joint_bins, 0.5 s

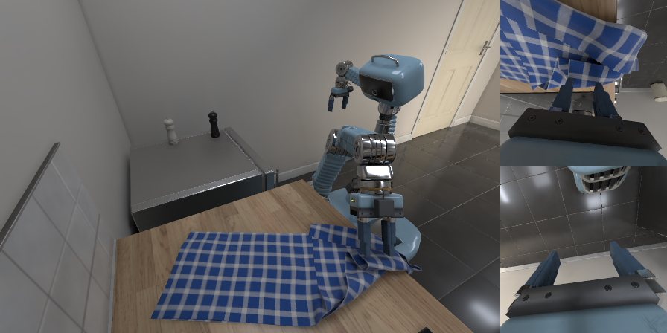R joints -12 12 16 64 -23 113 21, 424 -203 931, 0 0 -100, 0 100 0, 94. L joints 60 -25 -79 62 -15 74 9, -395 433 964, -52 26 -81, -44 -90 0, 39. Torso joints 239. Camera -575 806 1405, 77 -33 -55, -41 -91 -4

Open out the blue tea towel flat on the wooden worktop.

128 128 128 128 128 128 128 255 138 126 135 152 128 108 129 106 128
